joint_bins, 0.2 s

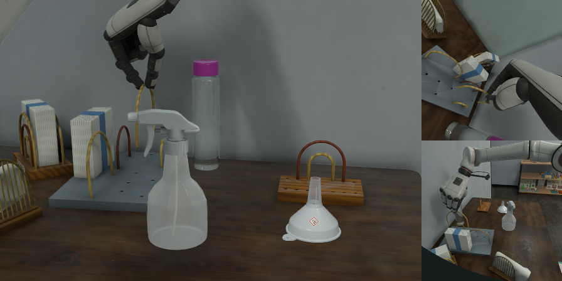R joints -14 46 51 16 84 -138, 764 313 197, 36 11 -93, -34 94 -2, 0, tips 21 54 176, 24 76 178, 9 63 89, -14 60 80, -31 59 73. Torso joints 419. Camera -115 -462 400, 79 55 -27, 57 -82 -1

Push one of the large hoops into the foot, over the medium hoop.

136 108 155 134 113 149 0 128 128 128 128 128 128 128 129 128 127 129 127 128 128 128 128
